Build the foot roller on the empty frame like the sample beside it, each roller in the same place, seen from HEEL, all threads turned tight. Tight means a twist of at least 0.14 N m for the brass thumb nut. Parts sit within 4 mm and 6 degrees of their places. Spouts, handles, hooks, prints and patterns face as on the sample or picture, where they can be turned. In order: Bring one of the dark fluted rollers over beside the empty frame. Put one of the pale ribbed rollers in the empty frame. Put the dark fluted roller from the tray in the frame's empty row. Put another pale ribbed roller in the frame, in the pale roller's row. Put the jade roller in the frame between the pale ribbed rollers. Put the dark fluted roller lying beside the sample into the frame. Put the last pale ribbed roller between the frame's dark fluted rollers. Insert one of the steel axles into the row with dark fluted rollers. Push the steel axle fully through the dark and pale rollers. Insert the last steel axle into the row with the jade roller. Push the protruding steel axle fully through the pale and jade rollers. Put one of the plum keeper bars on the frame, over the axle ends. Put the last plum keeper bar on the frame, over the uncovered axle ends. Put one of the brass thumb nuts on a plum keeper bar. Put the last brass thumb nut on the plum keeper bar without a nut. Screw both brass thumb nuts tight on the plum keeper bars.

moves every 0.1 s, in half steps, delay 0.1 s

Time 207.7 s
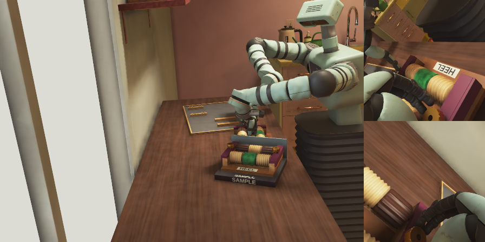C518 R562639650500600500403500523033t513517605i520563606m506562605e583566714 L556639608500600500461500408035t513485605i521437606m506438605e605577554

R502498501500482500500 L504498502500482500500e509488496
R503498499500438500500 L504498500497436501500
R503498499501402498500 L504496500497400501500
R503496499500388500500 L504496500500388500500
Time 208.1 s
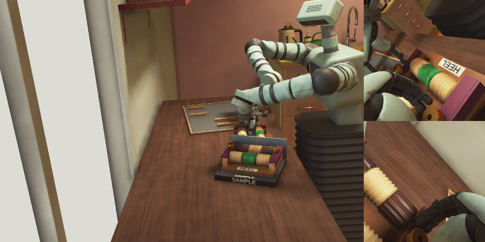C518 R561639649500600500400500502036t513515605i520564606m506564605e581569719 L556639608501600499481499402036t513485604i520436606m506437605e609574551

R502496501499390502500 L503496499502392501500
R501498503497400501500 L502498501501402503500
R501498503498410499500 L504498502500412500500
R501498503498416499500 L503496504500416500500
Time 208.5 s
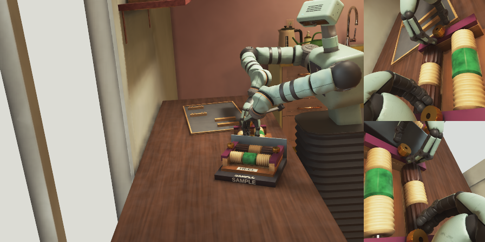C518 R562639649500600501430501429036t513515605i520564606m506564605e578581739 L556639607501600499558499419036t513485604i520436606m506437605e622569546

R502498501498416499500 L501496503500418500500
R501496503498414499500 L501496503501414503500
R501496503500406500500 L499496502499402502500
R501498503500394500500t500502500i500498500m499498500 L499496502499392502500t500498501i500503500m500502500e431504527
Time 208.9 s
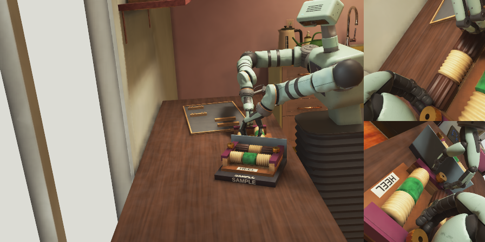C518 R561639649500600501487501401036t513515605i520564606m506564605e579588743 L557639608501600500595499470036t513485604i520436606m506437605e622569546

R502498501498386499500t500506500i499497500 L499496502499386502500t500496500i500504499m499503499
R502496501498390499500t500503500i500498500 L499496502499392502500t500499500m500502499
R504496500497430501500t500505500i500494500m500495500 L502496501497432501500t500495500i500506500m500505500
Rt500505500i500494500
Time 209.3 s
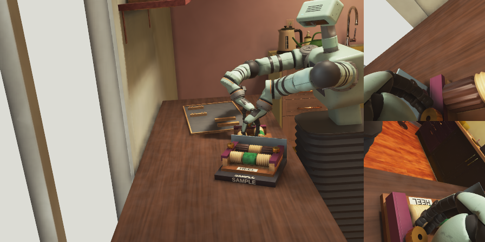C518 R561639649500600500564500423031t513519605i520561606m505562605e579596729 L556639608500600502587499550031t513483604i520439605m505439605e606570554

R505496503502496501500i500494500m500495500 L504494502498494499500t500496500i500504500
R504496505502498501500t500502500i500494500m500495500 L503494504498496499500t499500500i500506500m500505500
Rt500499500i500498500m500495500 Li500506500m500505500
R502498501500502500500m500495500 L502498501500502500500m500505500
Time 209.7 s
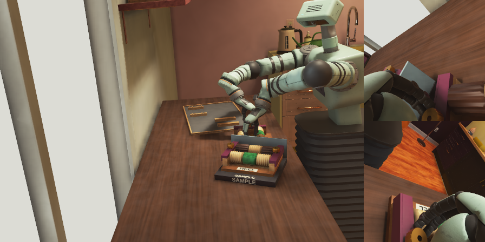C518 R561639649500600500573500431023t512521605i520556606m505557605e579596726 L556639608500600500580500560024t513480605i520444605m506443605e603569557

Rt501505499i499496499m500499500 Lt500495499i500502499m500502499
R503496504500498500500t501513497i499492498m500497498 L505498503500498500500t501487497i499505498m499504498
Rt501518495i499490497m500495497 L504498505500498500500t502479494i499508496m499507496
R501498503499508502500 L504498502500508500500t502480494i498510496m499509496
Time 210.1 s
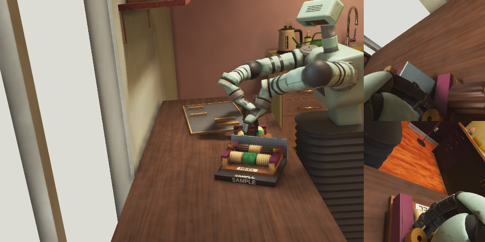C518 R561639649500600500573499431021t513521605i520555606m505555605e579596726 L556639608500600501580500560021t513479604i520446606m506445605e603569557

R504498502501542503500i498490497m500494498 L504496502500540500500t502480494i498511496m500510496
R504496502502578501500t502516496i498489497m500493498 L504496502500576500500
R502496501500594500500t503518494i498488496m500492497 L504498502500596500500t501481494
R502496501500598500500t503520493m499491496e500460559 L504496502500600500500
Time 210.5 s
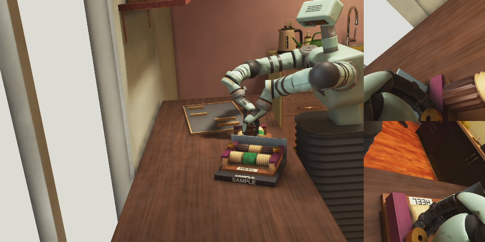C518 R561639649499600501548501412019t512523604i521554606m505554605e579596734 L556639608500600501594499533019t513478604i520447605m505446605e610570552

R502496501497596501500t503521493i497488496 L504498500500598500500
R504496502497592501500 L504498500502594501500
R504496502498588499500m500492497 L504496500502590501500
R503496499500586500500 L503498499502586501500
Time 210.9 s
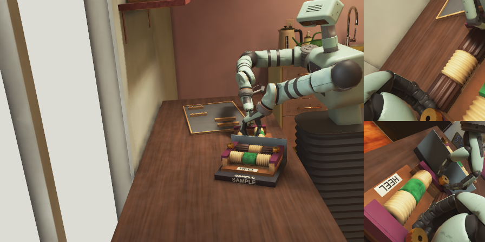C518 R561639649499600501477500403019t512523604i520554605m505554604e579584743 L556639608501600500592499461018t513477604i520447605m506445605e623569546

R503496499500570500500 L500496500502570501500
R500496500497538501500 L498496499501538503500
R500496500 L500496500
hold
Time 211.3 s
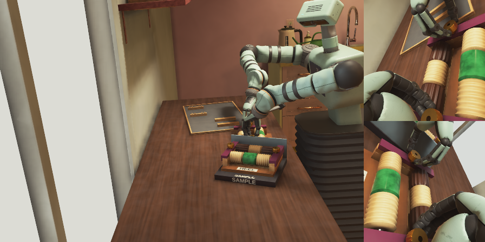C518 R561639649500600500434500425019t511523604i520554605m505554605e579578739 L556639608500600500563500422019t513478604i520447605m506446605e623569546

hold
hold
Rt505521493
L501494503
hold
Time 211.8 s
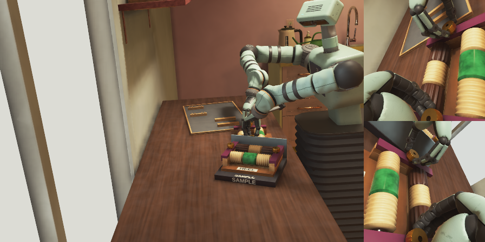C518 R561639649500600500434500425019t511522604i520554605m505554605e579578739 L556639608500600500562500422019t513478604i520447605m506446605e623569546

hold
hold
R504496502502540501500 L504496502500540500500e480502508
R504496502501580498500 L504496502500580500500t500481494i499510497
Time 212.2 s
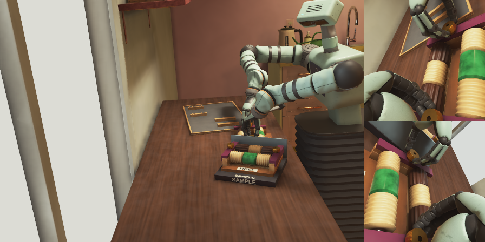C518 R561639649500600500434500425019t512522604i520554605m505554605e579578739 L556639608500600500562500422019t513478604i520447605m506446605e623569546

R502496501500594500500 L502494501500594500500
R502496501502594501500 L502496501500594500500
R502496501502594501500 L501496503500594500500
R502496501501588503500 L501494503500588500500
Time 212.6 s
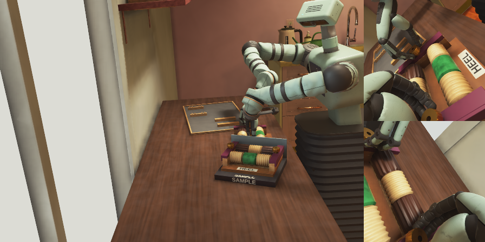C518 R561639649501600500402501481019t512523604i520554606m505554605e580570724 L556639607500600500501500400018t513478604i521447605m506446605e614573549

R502496501501556503500 L501494503500554500500e457508525
L503496504500518500500
hold
hold
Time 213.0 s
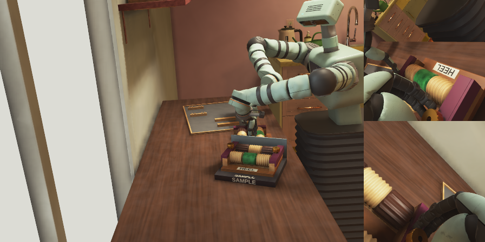C518 R561639648500600501403500523019t512523604i520554606m505554605e584565712 L556639607500600501460501408019t513478604i521448605m506446605e605575554

L504496502500500500500
hold
hold
hold
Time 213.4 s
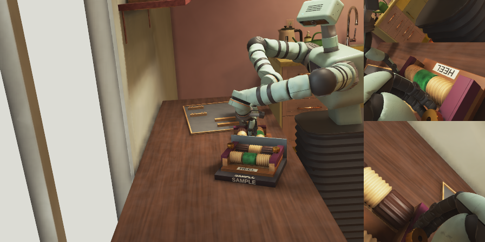C518 R561639649500600501403500523019t512523604i520554606m505554605e584565712 L556639607500600501460501408018t512479604i521448605m506446605e605575554

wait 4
Rt504520494 Li498508498m499508497
Rt502510498i499494499m500496499 Lt500490498i499504499m500504499
R502496501497498501500t500499500i500501500m500501500 L503494504498498499500t500501500i500500499m501500500
R502496501497500501500 L503494504498500499500i500499500m500499500
R504496502500504500500t500499500i500502500m500502500 L503496504499504502500t500501500i500498500m500498500
R504496502500502500500t500499500i500502500m500502500 L502496501499500502500t500501499i500497500m500498499
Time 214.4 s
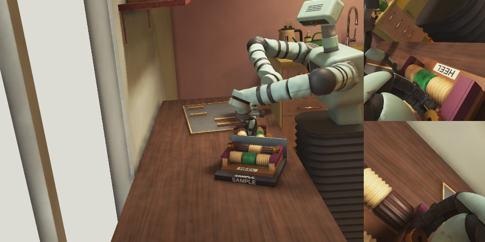C518 R561639649500600500403500523022t512521605i520555606m505555605e584565712 L556639608501600500460500408022t512481605i520447605m506445605e605575554

R502496501500490500500t501500500i500500499m500500499 L502496501500488500500t500499500i500499500m500499500
R502498501500450500500t501495500i500506500m500506500 L502496501500450500500t500505500i500493500m500494500
R504498502500408500500t501494500i500508500m500507500 L502498501500410500500i500491500m500493500
R504496502498392499500i500507500m500507501 L502498501500392500500t500504500m500493500
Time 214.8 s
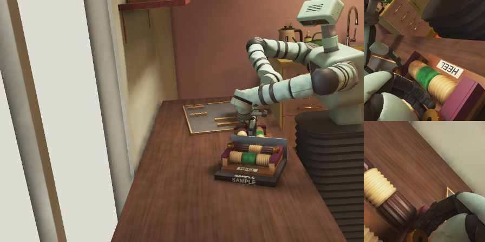C518 R561639648500600500400500507025t512520605i520557605m505557605e582567716 L556639607500600500476500403025t512482604i520444605m506443605e609574552

R503496504498390499500t500497500 L500496500500390500500
R501496503500400500500t500499500m500501500 L500496500500400500500t501500500
R501496503499412502500 L501496503499412502500
R502498501498416499500 L503496504500418500500
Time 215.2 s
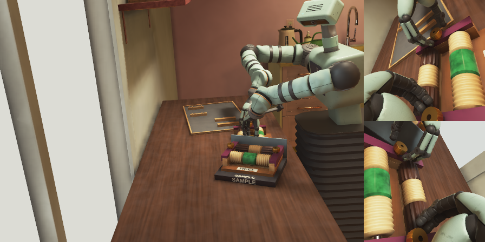C518 R561639648500600501425501433037t513514605i520564605m505564606e579578737 L556639607501600499553499415036t512486604i520437605m506436605e621570546

R502498501498416499500 L503496504502418501500
R501496503498416499500 L502498501501416503500e488496505
R501496503498410499500 L499496502499408502500
R501498503500398500500 L498494504499396502500
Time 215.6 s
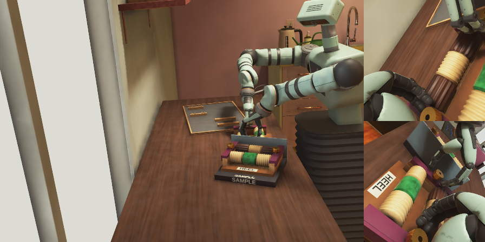C518 R561639648500600501480501402037t512514605i520564605m505563605e579585742 L556639607501600500593499463036t513486604i520436605m506436605e623568546

R501498503500388500500t500503500i500499500m500499500 L499496502499388502500t500498500m500501500
R502496501498386499500t501510498i499495499m500496499 L500496500500386500500t500491499i499504500m499504499e407498555
R504496500498412499500t500506500i500495500m500495500 L500496500497412501500t500495500m500505500
R504496500500460500500t500505500i500495500m500495500 L500494500497460501500t500495500i500504500
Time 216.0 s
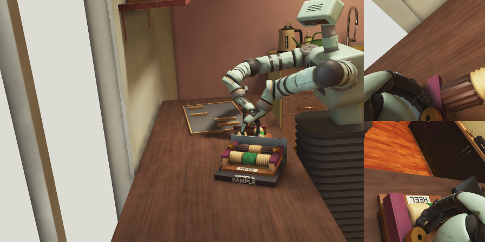C518 R561639649500600500558500419033t513517604i520563605m505562605e578595730 L556639607500600502590499543034t513484604i520437605m506437605e608568554

R504494500501490503500i500496501m500496501 L504492502498490499500t500502500i500504500m500504500
R505496503501496503500t500503500i500495500m500495500 L505496503498496499500t500501500i500504500m500504500
Rt500501500i500495500m500495500 Li500504500m500504500
R502498501500502500500t500499500i500494500m500495500 L501498503500502500500i500504500m500504500
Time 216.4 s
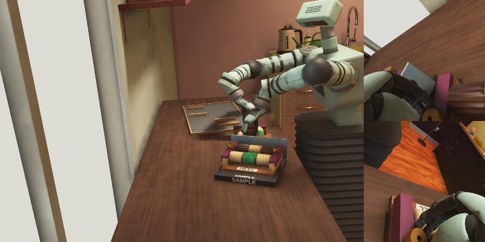C518 R561639648500600500573500431023t513521605i520557606m505557605e579595725 L555639607500600501580500559026t513482604i520442605m505443605e603568557

Rt501505499i500497499m500498499 Li500504500m500499500
R503498504500500500500t501513497i499495498m500495498 L504498502500498500500i500504500m500499500
Rt502521494i498492497m500493496 Li500504500
R503498504500502500500t502521493i498491497m500491496 L503496504498502499500t501493499i500502499m500503499
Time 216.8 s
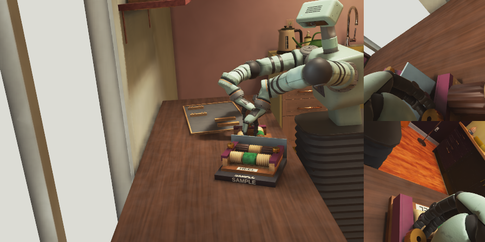C518 R561639648500600500573500431021t513522604i520555605m505555605e579595725 L555639607500600501580500559025t512482604i520446605m506444605e603568557

R504496502500524500500i498489497m499490496e502496517 L504496502500524500500t501486497i499505498m500507498
R504496502500558500500 L504496502500558500500t502480495i498508497m499510497
R504498502500580500500 L505496503500580500500t501487497i499506498m499506498
R504498502500590500500 L504496502500590500500t500487497i499507498m500507498
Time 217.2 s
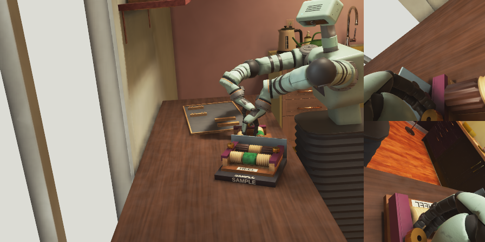C518 R561639648500600501556500417019t512523604i520555605m505555605e579594731 L555639607500600500591499541019t513478604i520447605m505445605e608568554

R502496501499592502500 L503496499500592500500t500485496i499508498m500508497
R502496501499590502500 L504498500502592501500t500483494i499509497m500509496
R504496502500588500500 L504498500502590501500
R504498502500584500500 L503496499502586501500t500484495
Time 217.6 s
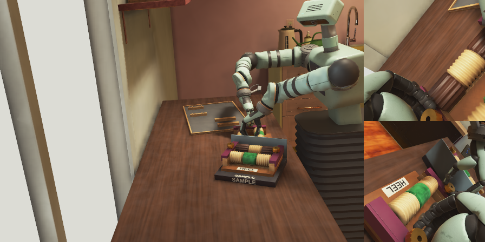C518 R561639648500600501490501400019t512523604i520554605m504554605e579586742 L556639608501600500596499474018t514477604i520447605m505445605e621568547

R502496501498570499500 L500496500502570501500i498509497
R502496501498538499500e500478487 L500494500502536501500
hold
Lt496484495m500508497
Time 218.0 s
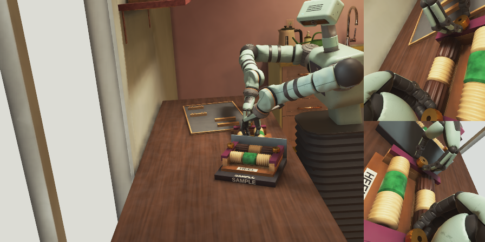C518 R561639648501600500445500417019t512523604i520554605m504554605e579576740 L556639607501600500573500432018t516477604i520447605m505446604e623568546

hold
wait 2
R503496504
Lt495484495
hold
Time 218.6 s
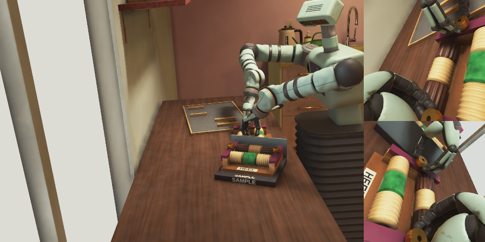C518 R561639648501600500445500417019t512523604i520555606m504554605e579576740 L556639607501600500573500432018t515477604i520447605m504446604e624568546

hold
Rt501512497i499493498m500495498 Lt497490497i499505498m500505498
Rt500502500i500499500m500499500 Lt500498500i500501500m500501500
Rt500499500i500501500m500501500 Lt501501500i500499500m500499500
Rt500499500i500501500m500501500 Lt500502500i500499500m500499500
Rt500498500i500502500m500502500 Lt500502500i500498500m500498500
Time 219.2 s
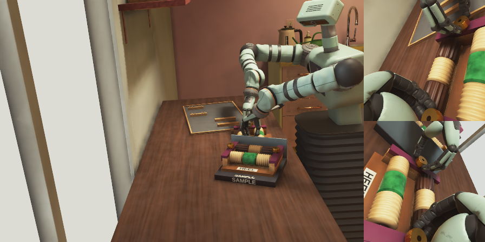C518 R561639648501600500445500417022t512522604i520556606m504556605e579576740 L556639607501600500573500432021t516478604i520445605m504444605e624568546

Rt500498500i500502500m500502500 Lt500502500i500498500m500498500
Rt500496500i499504500m500504500 Lt500503500i500497500m500497500
Rt500498500 Lt500502500i500498500
R502496501 Lt499501500i500497500
Ri500501500 Lt498501500m501499500
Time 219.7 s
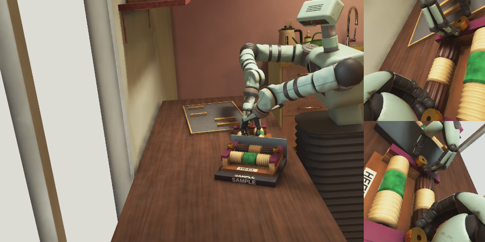C518 R561639648501600500445500417029t512518604i519561606m504560605e579576740 L556639607501600500573500431027t515481604i520442605m504441605e624568546

Rm501500500 Lm501499500
Rm501500500
Lt499500500
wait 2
R504498502499466502500t501496500i501503499m500504500 L504498502500466500500t499503500i500496500m500496500
R504498502501430503500 L504498502498430499500
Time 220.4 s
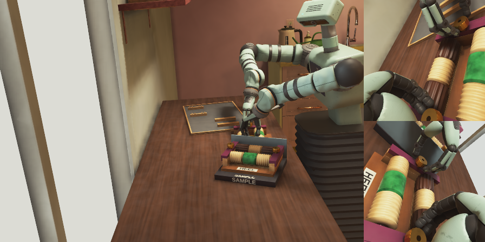C518 R561639648501600500448501415030t512518604i519561606m505560605e579576740 L556639607501600500575499434029t513482604i520440605m505440605e624568546

R504498502501416503500m500503500 L501496503497416501500
R502500501500412500500i500501500 L498496504499410502500
R502498501498408499500 L499496502501408503500
R502498501498408499500t500502500i500499500m500498500 L500496500501408503500t500498500i500502500m500501500e433502532
